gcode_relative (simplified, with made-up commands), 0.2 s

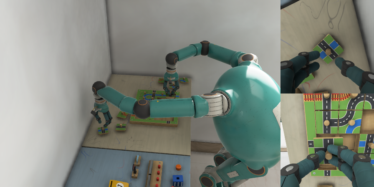R 473 -19 87, -1 0 -100, 85 53 -1, 3, tips 0 -11 145, 12 8 147, -12 9 147. L 640 432 60, -1 0 -100, 100 8 -1, 27, tips 0 23 146, 12 -21 147, -12 -22 146. Base. Camera -388 1394 1199, 51 -65 -56, -80 -60 -2

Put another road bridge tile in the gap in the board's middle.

T1 G91 G1 X0.0 Y-2.9 Z-9.6 A0.0 B0.0 C-0.5 S0.0
T2 G91 G1 X2.6 Y4.7 Z-9.6 A-0.3 B0.3 C-4.1 S27.7
